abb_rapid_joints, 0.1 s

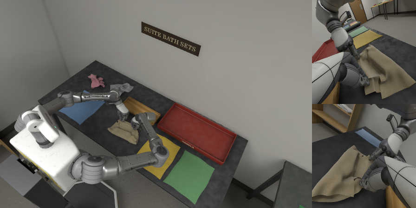R joints 54 42 -64 92 92 -55 -39, 612 -94 45, -7 0 -100, 3 100 0, 0, tips 19 52 133, 16 67 135, 7 49 68, -11 46 60. L joints 53 31 -56 82 92 -68 -41, 615 40 50, -19 0 -98, 2 100 0, 0, tips 17 -42 136, 18 -56 136, 7 -48 68, -11 -47 60. Torso joints 781. Base. Camera -98 -641 1433, 56 30 -77, 53 -85 6
T_ROB_R: MoveAbsJ [53.8,42.5,-64.4,92.3,92.3,-55.1,-39.2], vmax, fine, tool0;
T_ROB_R: g_MoveTo 0.0;
T_ROB_R: Set_thumb [18.9,51.8,132.7];
T_ROB_R: Set_index [16.4,67.4,134.6];
T_ROB_R: Set_middle [6.9,48.6,67.8];
T_ROB_R: Set_ring [-11.0,46.2,60.0];
T_ROB_L: MoveAbsJ [53.5,31.0,-55.6,81.9,92.3,-68.3,-40.5], vmax, fine, tool0;
T_ROB_L: g_MoveTo 0.0;
T_ROB_L: Set_thumb [16.9,-41.6,136.3];
T_ROB_L: Set_index [17.8,-56.0,135.8];
T_ROB_L: Set_middle [7.0,-48.4,68.1];
T_ROB_L: Set_ring [-11.0,-46.8,60.2];
Set_torso [781.0];
Set_base [0.0,0.0,0.0];

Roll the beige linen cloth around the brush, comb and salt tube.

T_ROB_R: MoveAbsJ [51.8,45.9,-65.5,100.9,83.4,-50.2,-33.9], vmax, fine, tool0;
T_ROB_R: Set_thumb [20.9,74.3,121.2];
T_ROB_R: Set_index [20.6,42.4,124.6];
T_ROB_R: Set_middle [6.8,48.2,68.2];
T_ROB_L: MoveAbsJ [50.9,35.6,-57.4,93.4,85.3,-62.1,-36.0], vmax, fine, tool0;
T_ROB_L: Set_thumb [20.9,-70.6,125.3];
T_ROB_L: Set_index [22.7,-31.4,124.3];
T_ROB_L: Set_middle [7.0,-47.9,68.5];
T_ROB_L: Set_ring [-10.9,-46.5,60.2];
Set_base [0.0,-0.1,0.0];
